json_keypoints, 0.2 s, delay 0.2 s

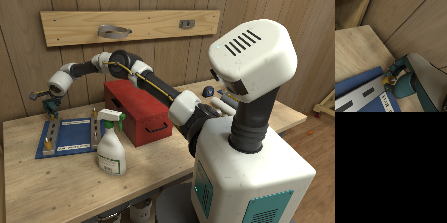R 528 -664 61, -3 -2 -100, 61 -80 0, 14, tips 15 30 124, 24 59 125, 6 59 125, -10 43 56, -22 41 51. Base. Camera 279 295 666, -25 -81 -53, -97 25 8
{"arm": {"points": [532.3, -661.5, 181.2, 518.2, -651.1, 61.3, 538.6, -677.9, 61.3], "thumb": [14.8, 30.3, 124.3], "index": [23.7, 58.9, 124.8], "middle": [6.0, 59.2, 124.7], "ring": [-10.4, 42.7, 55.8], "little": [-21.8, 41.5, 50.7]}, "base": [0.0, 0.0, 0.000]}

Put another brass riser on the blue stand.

{"arm": {"points": [531.7, -662.2, 179.8, 511.0, -643.0, 59.9, 544.3, -687.0, 59.8], "thumb": [14.8, 20.7, 124.4], "index": [24.0, 71.4, 124.9], "middle": [6.2, 71.4, 124.6], "ring": [-10.4, 41.2, 59.8], "little": [-21.8, 40.5, 54.2]}, "base": [0.0, 0.1, 0.000]}
